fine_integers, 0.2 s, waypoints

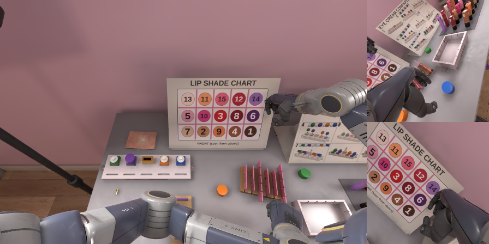R 482 -312 192, 0 1 -100, 98 20 0, 9, tips 17 30 106, 18 64 108, 7 43 74, -10 40 66, -21 39 60. L 168 -279 77, 1 0 -100, -80 60 0, 46, tips 15 -16 124, 24 -78 125, 6 -78 125, -10 -40 66, -21 -39 59. Base. Head 0 53. Camera 107 -3 663, 60 0 -80, 0 -100 0
48175,-31163,19187,-19795,-24309,-61,880,1747,3002,10646,1774,6443,10810,652,4322,7367,-1007,3986,6595,-2123,3907,5957,16762,-27919,7681,-14097,27985,18,4643,1534,-1633,12412,2398,-7754,12547,641,-7798,12527,-991,-4010,6589,-2139,-3890,5937,0,0,0,17,9195

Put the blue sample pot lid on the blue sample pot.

48182,-31147,19176,-19795,-24312,-63,882,1744,3010,10644,1820,6375,10807,651,4332,7368,-1011,3981,6555,-2098,3895,5963,15271,-30979,6648,-14507,27901,-4,4614,1523,-1683,12412,2397,-7771,12548,668,-7766,12522,-995,-4003,6563,-2093,-3898,5922,18,-4,-4,15,9190
